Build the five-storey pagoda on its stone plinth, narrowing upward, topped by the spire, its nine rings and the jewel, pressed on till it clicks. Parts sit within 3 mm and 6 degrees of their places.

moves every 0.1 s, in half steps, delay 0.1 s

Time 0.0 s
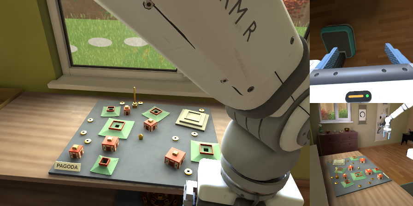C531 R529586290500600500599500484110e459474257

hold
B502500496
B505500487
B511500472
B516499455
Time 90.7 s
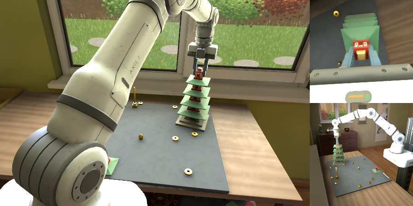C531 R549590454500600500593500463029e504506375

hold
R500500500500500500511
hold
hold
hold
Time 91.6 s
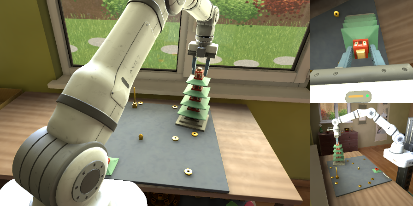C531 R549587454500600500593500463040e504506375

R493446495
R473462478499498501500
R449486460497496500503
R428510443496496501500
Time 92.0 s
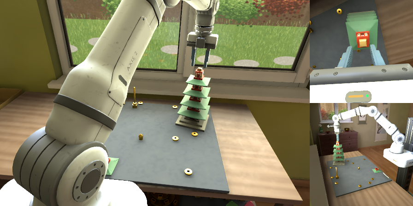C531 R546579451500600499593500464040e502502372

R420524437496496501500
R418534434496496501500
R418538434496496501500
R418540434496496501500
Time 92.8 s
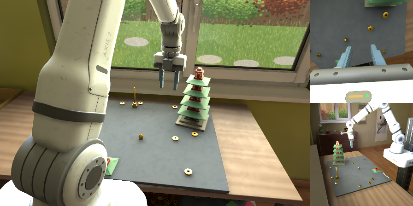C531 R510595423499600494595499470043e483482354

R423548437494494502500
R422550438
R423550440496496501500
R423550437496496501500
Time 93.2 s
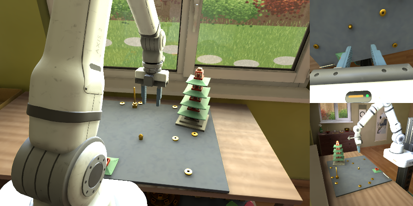C531 R496604411499600492596499473043e479480352

R424552439496496501500
R426554440497496503500
R424556441497496503500
R424558441496496504500
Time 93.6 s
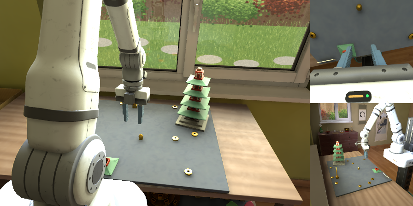C531 R478617397498599489597499476043e472480353

R427558442494496502500
R428562443496494501500
R433564445497496503500
R443562454497496503500
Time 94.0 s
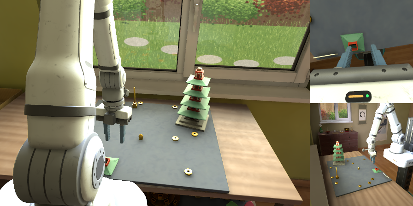C531 R463630384498599486598499479043e465484361

R458556465
R474542480499498501500
R489530491
R497514497
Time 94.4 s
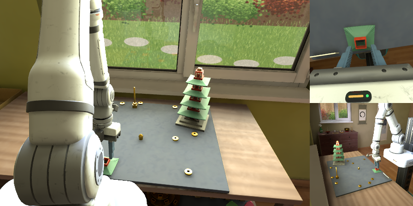C531 R457639379497599484598500481043e461489368

R500504500
hold
hold
R500514500
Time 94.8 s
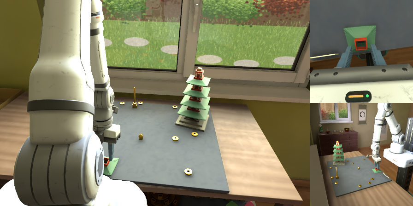C531 R457640379497599484598500481043e460490370

R500526500
R500528500
R500520500
R500510500
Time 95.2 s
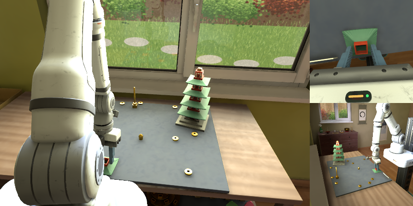C531 R457645379497599484598500481043e460494375

R500504500
hold
R500500500500500500481
hold
hold
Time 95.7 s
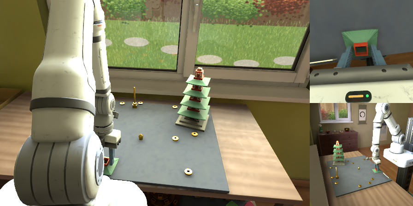C531 R457646379497599484598500481043e460495375

hold
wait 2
R500498500500500500493
hold
hold
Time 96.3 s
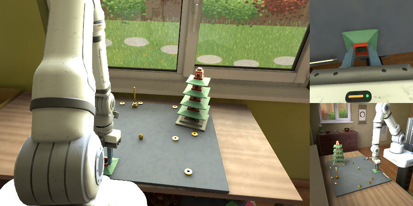C531 R457646379497599484598500481030e460495375

hold
R500484500
R505464503
R524440519500502500500
R543424534500504500500
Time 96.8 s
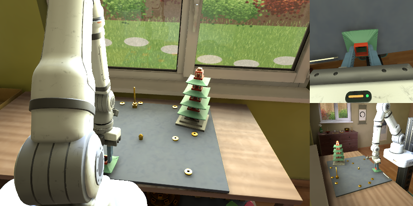C531 R458641380497599484598500481030e462489369

R559420546500504500500
R565422552499504499500
R569424554499504499500
R570426555500504500500
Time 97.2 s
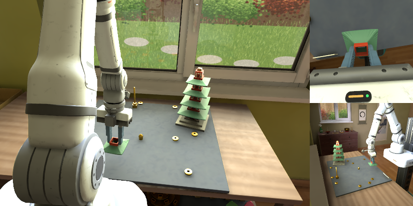C531 R470624390496599484597500478030e470482357

R572428557500504500500
R573432558500504500500
R573434558500504497500
R573434558500504497500
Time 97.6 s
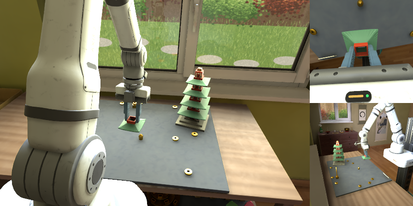C531 R485609402495599484597500475030e475480352

R573434558500504500500
R574436560500504500500
R576438561500504500500
R576438561501504499500
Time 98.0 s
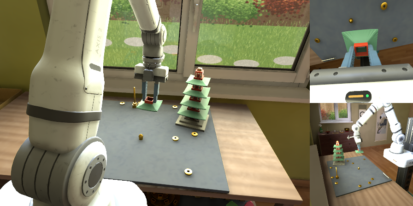C531 R499597413495599484596500472030e479480353

R578440562501504499500
R578442562500504500500
R578444562500504500500
R580446563500504500500
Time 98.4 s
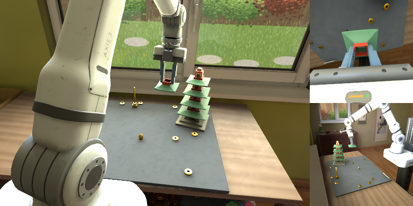C531 R515584426495599485595500469030e486485358

R581450565501504499500
R582454566501504499500
R584460568500504500500
R584470568500504500500
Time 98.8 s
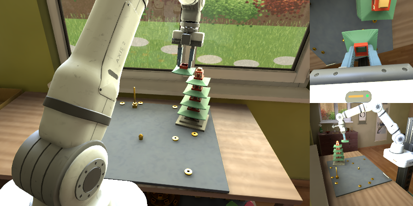C531 R532574440495599485594500466030e495494367

R574494560
R561516548501504499500
R535526528
R513526512
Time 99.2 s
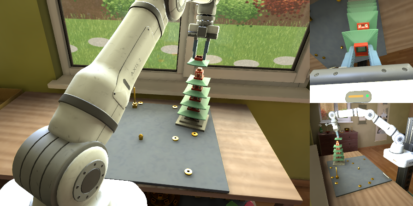C531 R547572452494599485593500464030e505512379

R501514501
hold
hold
hold
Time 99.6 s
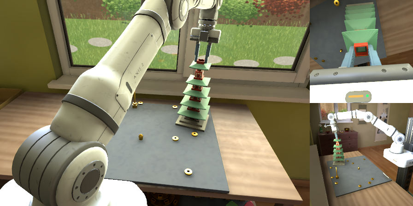C531 R549576454494599485593500463030e507515381

R500502500
R500506500
R500510500
R500508500
R499508499
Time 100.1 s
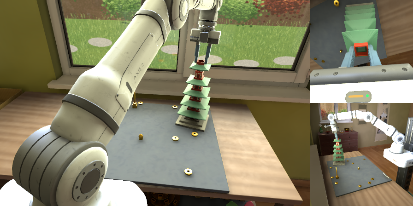C531 R549577454494599485593500463030e507515381

R499510499
R500510500
R500510500
R501506499
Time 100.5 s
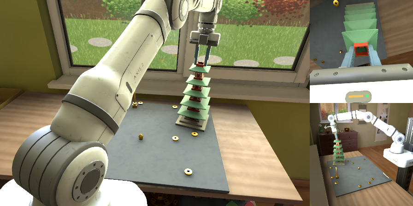C531 R549579454494599485593500463030e507515381

hold
hold
R500500500
R500500500499500499511
hold
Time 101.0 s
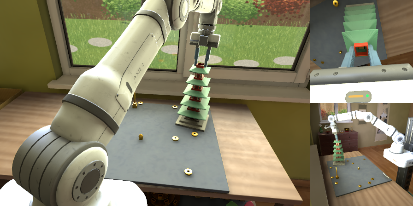C531 R549580454494599485593500463030e507515381

R499500499500500500500
R499500499
R500496500
R500484500
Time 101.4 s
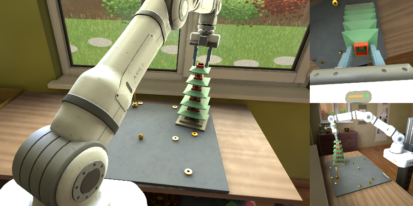C531 R549580454495599485593500463041e507515381

R496472501
R477464510501496499500
R452468518503494500481
R424486529504492499500
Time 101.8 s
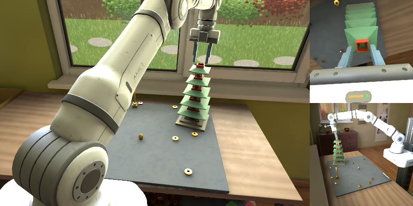C531 R546574455495599486594499465041e504513381

R409506535504490499500
R401520539504488499500
R401528539504490499500
R404532537506490500500
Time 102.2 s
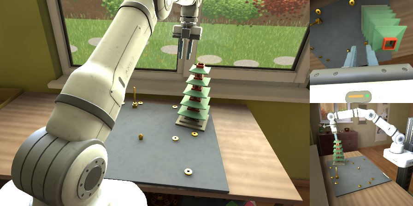C531 R527576462497599488596500472022e493509383

R404536537506490500500
R407540537506490500500
R407546537504490499500
R410550534504488499500
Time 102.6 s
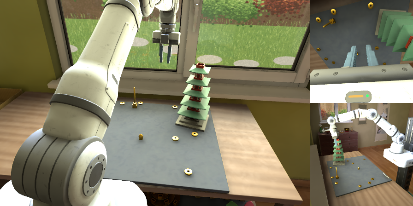C531 R510583469498600491598500478022e486509385

R413552534507488499500
R416558534507490499500
R419564532506490500500
R424570529506490500500
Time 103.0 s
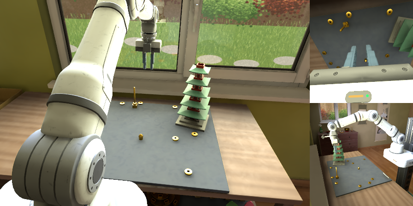C531 R491594476500600495599500486022e478512389

R435576526506490500500
R451574520504492499500
R468568512503492500500
R484550506503494500500
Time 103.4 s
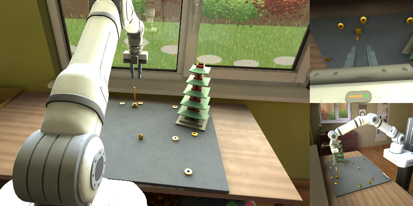C531 R476611482500600498600499493022e470521395

R494532502
hold
R501504499
hold
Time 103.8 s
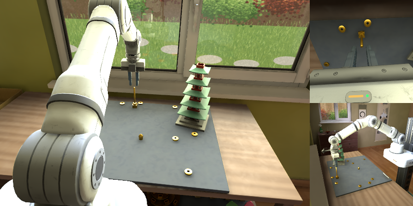C531 R475618482500600499600500495022e470522396

hold
R500512500
R500530500
R500554500
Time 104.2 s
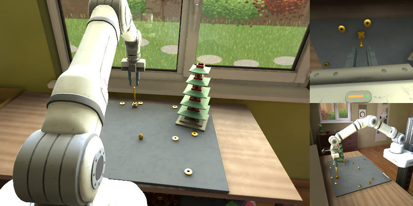C531 R475619482500600499600500495022e470524397

R500568500
R499570499
R500558500
R500540500
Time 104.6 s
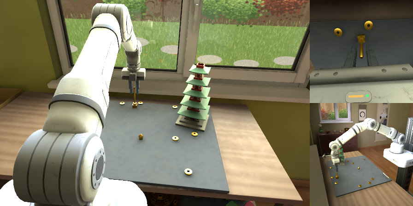C531 R475633482500600499600500495022e470531400

R501524499
R500510500
hold
hold
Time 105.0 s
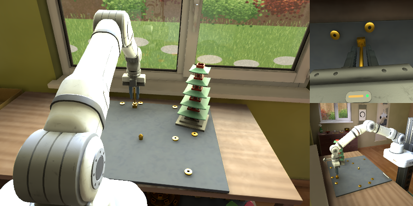C531 R475637482500600499600500495022e471533401

R500498500500500500478
hold
hold
hold
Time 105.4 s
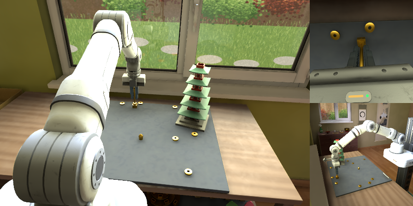C531 R475637482500600499600500495007e470533401

hold
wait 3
R499484499
R501464499
R510432496500504500500
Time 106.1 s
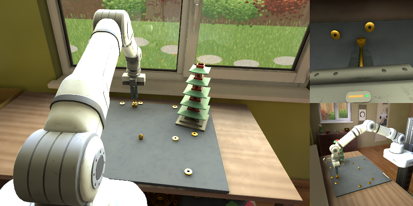C531 R475635482500600499600500495007e470532401

R522410491500508500500
R535398485500510500500
R544400480500510500500
R554404479500508500500
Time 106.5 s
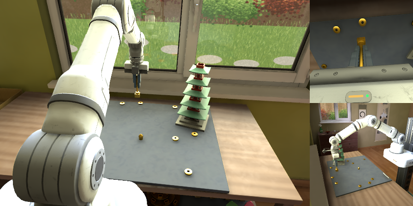C531 R480617480500600500599500490007e472522396

R560408477500508500500
R567412473500510500500
R568416472500510500500
R573420471499510499500
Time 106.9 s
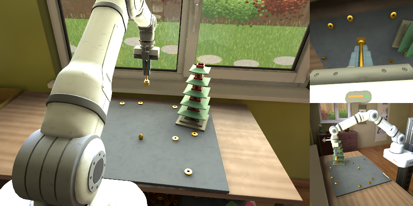C531 R495596475500600500598500482007e479509387

R576422471499508499500
R577426469500508500500
R580428470500510500500
R583430467500510500500
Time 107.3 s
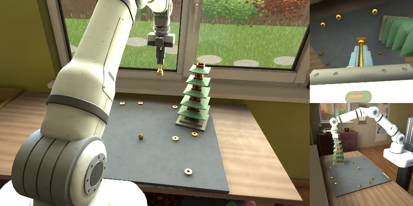C531 R511580469500600500597500476007e486503380

R583434467500510500500
R584436466500510500500
R587440466499510499500
R591446465499508499500
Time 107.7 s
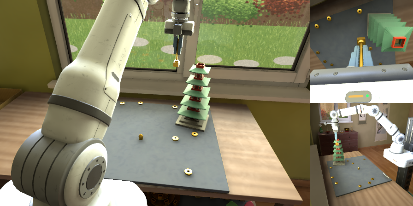C531 R529567462500600500595500469007e493501375

R591454465500508500500
R583468467500508500500
R568486472500506500500
R542504484500504500500
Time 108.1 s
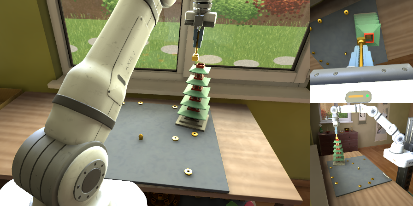C531 R545560456500600500593500464007e500502374

R519514491
R504512499499502499500
R500506500
hold
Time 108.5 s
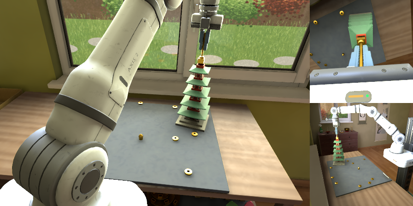C531 R549562454500600499593499463007e503504373

hold
R500502500
R500506500
R500508500
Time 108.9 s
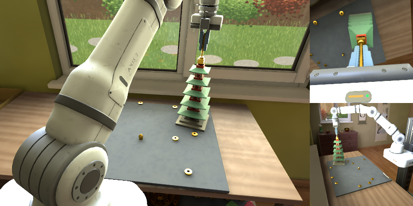C531 R549563454500600499593499463007e503503373

R500508497
R500508497
R500510500
R500510500
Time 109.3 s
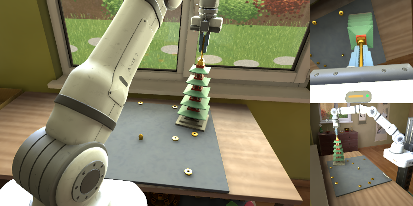C531 R549565454500600499593499463007e503503373

R500512500
hold
hold
hold
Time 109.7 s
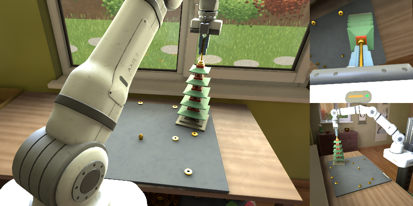C531 R549567454500600499593499463007e503504373

R500500500500500500511
hold
hold
hold
R499490499
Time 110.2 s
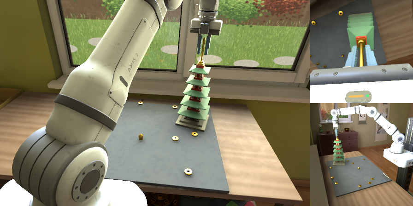C531 R549567454500600499593499463018e503504373

R499472499
R500444500
R500416500
R494406502503498500500
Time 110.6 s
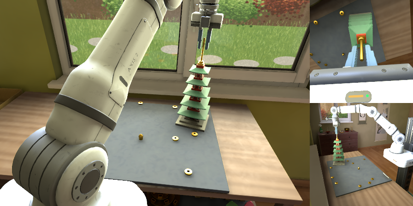C531 R549556454500600499593499463018e503504373

R481414506504500499500
R456446517506500498520
R427488529507500496500
R407524537510500496500
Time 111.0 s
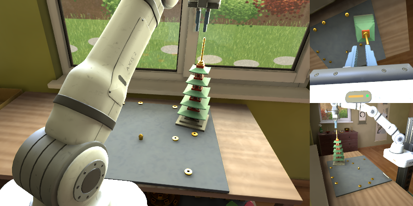C531 R541545458502600504593500463021e498501373

R403544538512500495500
R406556538512500495500
R410562537512500495500
R411566536513500497500
